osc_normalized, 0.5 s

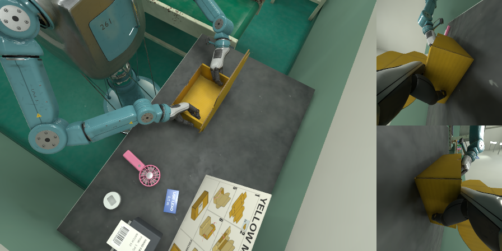R 534 -113 831, 71 -4 -71, 12 99 6, 5, tips 17 42 124, 21 61 124, 4 63 125. L 539 123 831, 53 -26 -81, -5 94 -34, 5, tips 14 -38 123, 20 -55 124, 5 -59 125. Base. Camera 635 -367 1581, -14 30 -94, 86 51 4

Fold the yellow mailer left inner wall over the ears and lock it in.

[0.000, 0.000, 0.000, 0.000, 0.000, 0.000, 1.00, 0.000, 0.000, 0.000, 0.000, 0.000, 0.000, 0.000, 0.000, 0.000, -0.004, 0.002, -0.031, 0.369, -0.235, 0.053, 1.00, -0.007, 0.073, 0.042, 0.003, -0.044, 0.023, -0.005, -0.013, 0.005, 0.000, 0.000, 0.000]
